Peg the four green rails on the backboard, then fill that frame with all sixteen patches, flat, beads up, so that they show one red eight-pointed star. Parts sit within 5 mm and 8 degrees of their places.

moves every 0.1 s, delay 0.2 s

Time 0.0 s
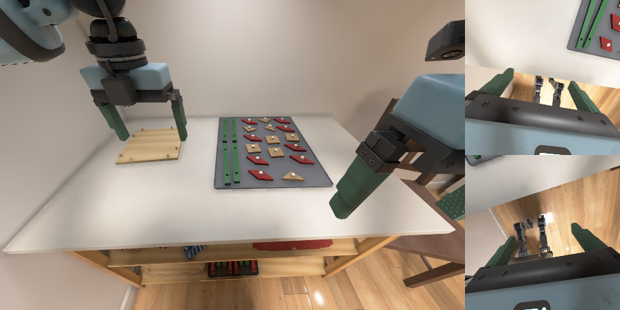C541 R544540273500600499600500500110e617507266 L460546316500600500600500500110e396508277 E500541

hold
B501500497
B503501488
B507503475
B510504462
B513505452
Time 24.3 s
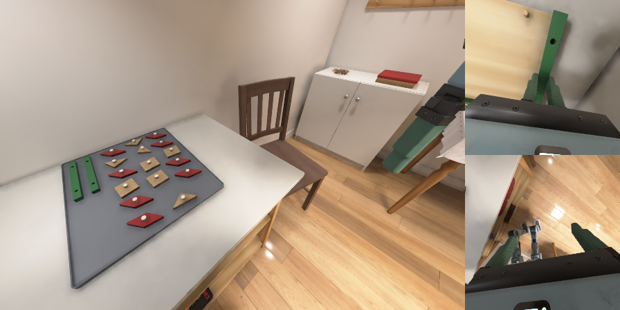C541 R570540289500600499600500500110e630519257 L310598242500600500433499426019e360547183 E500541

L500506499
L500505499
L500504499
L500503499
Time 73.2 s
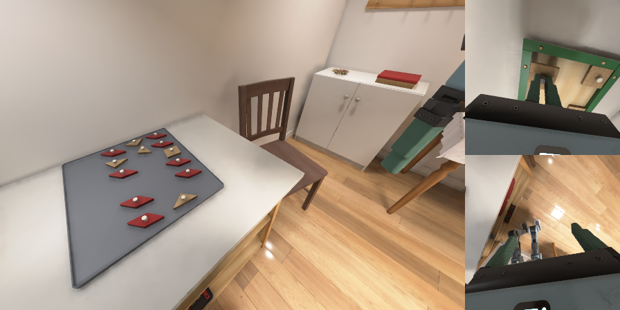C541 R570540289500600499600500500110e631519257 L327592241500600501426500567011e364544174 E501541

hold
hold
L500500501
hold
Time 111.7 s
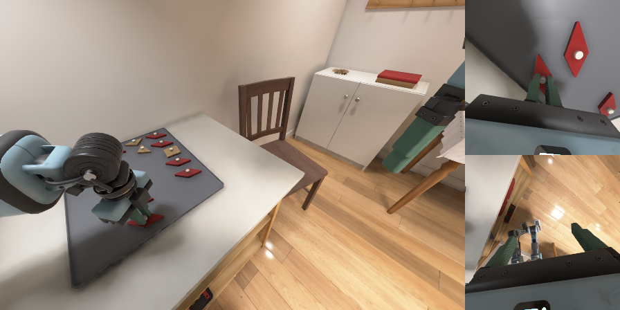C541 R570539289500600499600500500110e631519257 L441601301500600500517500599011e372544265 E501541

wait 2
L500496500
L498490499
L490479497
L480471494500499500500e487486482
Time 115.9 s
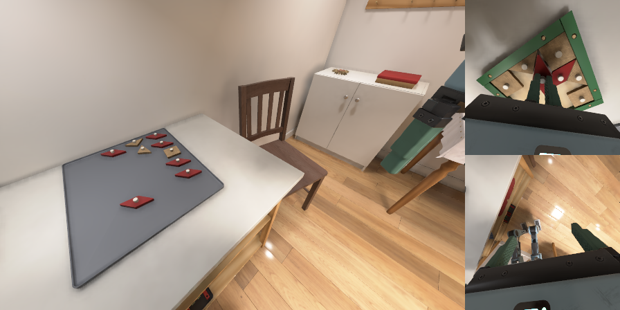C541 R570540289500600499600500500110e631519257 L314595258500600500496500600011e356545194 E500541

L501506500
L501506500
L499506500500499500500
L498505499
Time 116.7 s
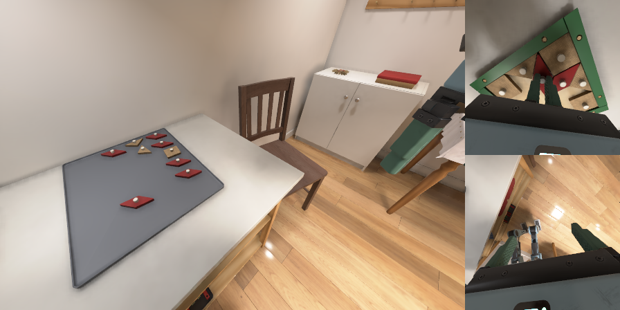C541 R570540289500600499600500500110e631519257 L314599258500600500495500600011e356545194 E500541

L500500500500500500516
hold
hold
hold
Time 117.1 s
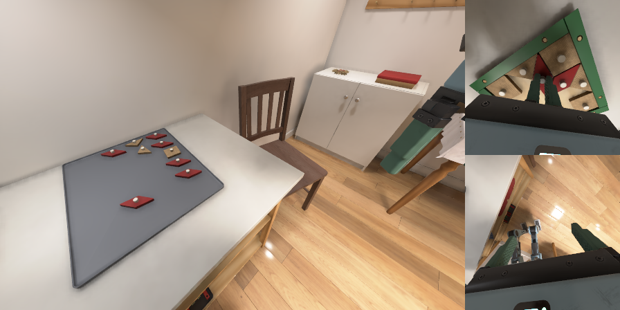C541 R570540289500600499600500500110e631519257 L314599258500600500495500600022e356545194 E500541

L500499500
L500496500
L502490502
L509479506
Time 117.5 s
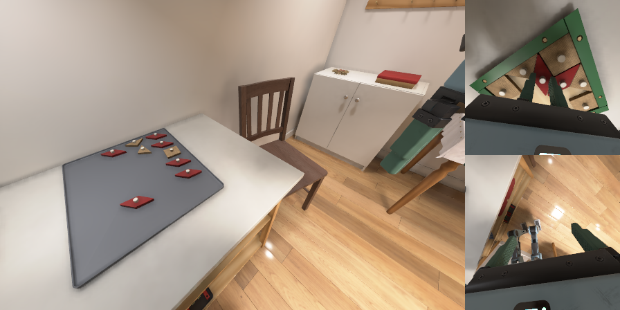C541 R570540289500600499600500500110e631519257 L314598258500600500495500600027e356545194 E500541

L519473511
L532478518
L542486524e499500505
L547494527e498502509
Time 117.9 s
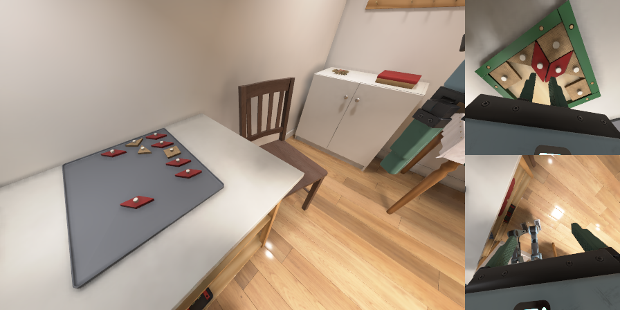C541 R570540289500600499600500500110e631519257 L324589264500600500495500600027e356544195 E500541

L549498528e497502514
L549500528
L549500527
L548500527
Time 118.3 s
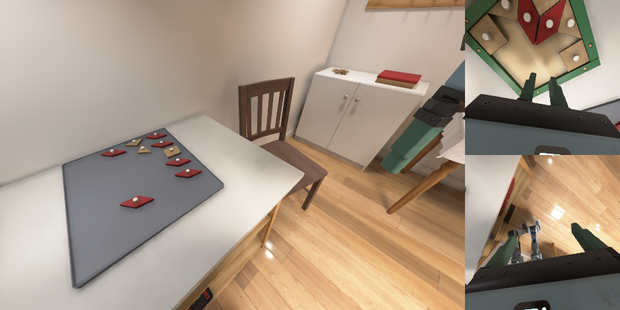C541 R570540289500600499600500500110e631519257 L342588275499600500495500600027e355544200 E500541

L548500528
L549500529
L549500528
L549500528
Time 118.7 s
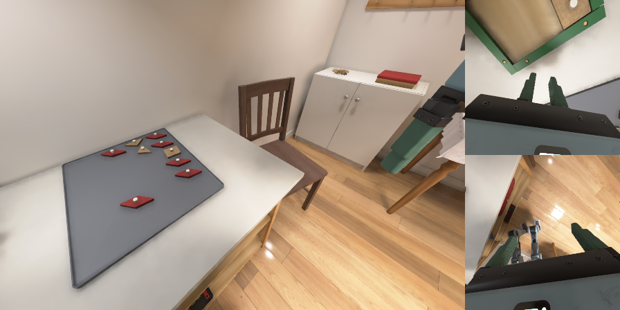C541 R570540289500600499600500500110e631519257 L365588288500600500495500600027e354543211 E500541

L548500527
L549500528
L549500528e508496545
L548500528e512495546
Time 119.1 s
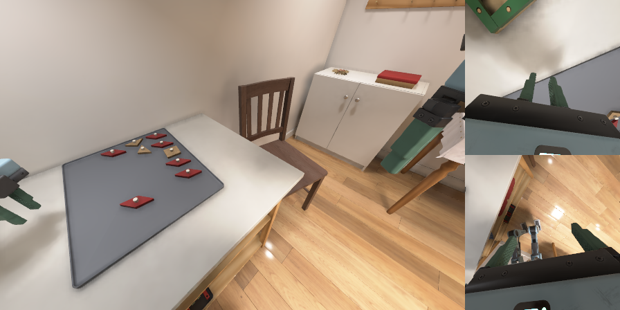C541 R570540289500600499600500500110e631519257 L386588301500600500495500600027e355542228 E500541

L548499528e515494546
L548500528
L549500528
L549501527
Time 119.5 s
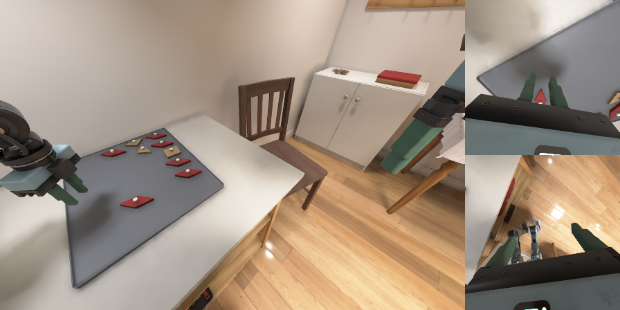C541 R570540289500600499600500500110e631519257 L404587311500600500495500600027e361540248 E500541

L548500527
L548500528500500500500
L549500528e535495540
L549500528
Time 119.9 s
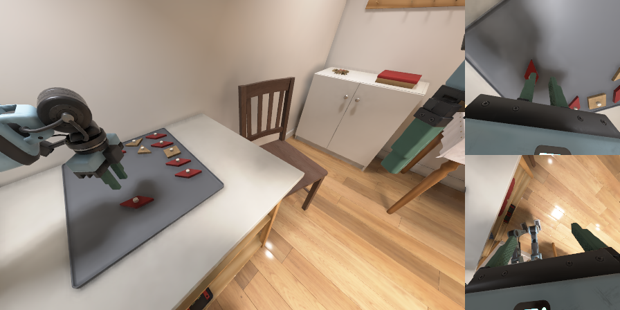C541 R570540289500600499600500500110e631519257 L425588323500600500495500600027e373539267 E500541

L548500528
L545506526
L542510525
L536514521
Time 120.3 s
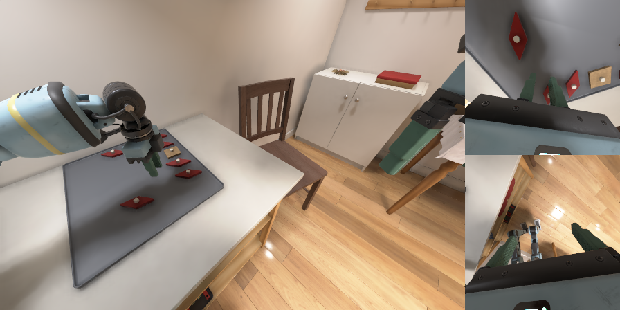C541 R570541289500600499600500500110e631519257 L448590337500600500495500600027e390539282 E500541

L529516516
L520515511
L512510507
L506506504
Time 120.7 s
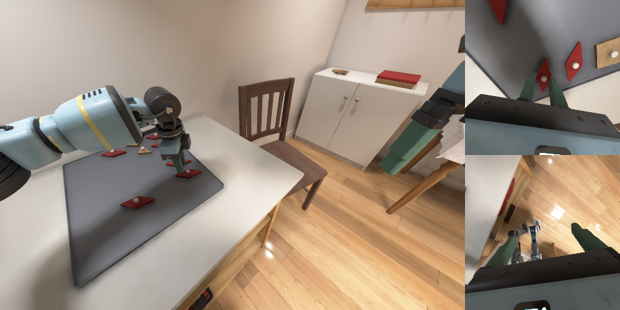C541 R570540289500600499600500500110e631519257 L459596343499600500495500600027e403542290 E500541

hold
hold
hold
hold
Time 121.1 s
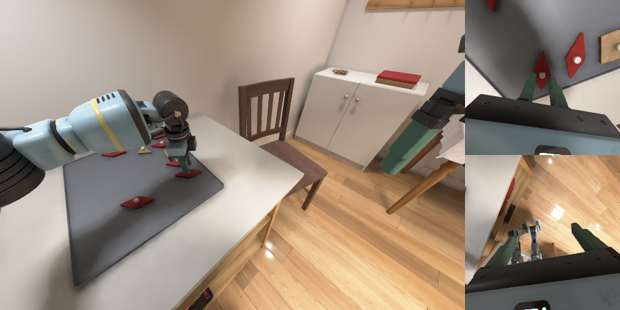C541 R570540289500600499600500500110e631519257 L460597344500600500495500600027e405543290 E500541

L500503500
L500507500
L500510500
L499510500
L499507500
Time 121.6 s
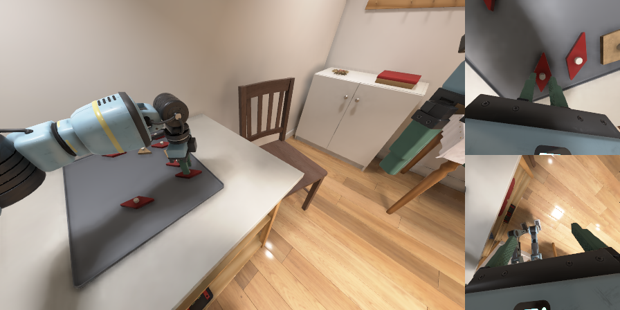C541 R570540289500600499600500500110e631519257 L460600344500600500495500600027e405544290 E500541

L500504500
hold
hold
L500500500500500500473
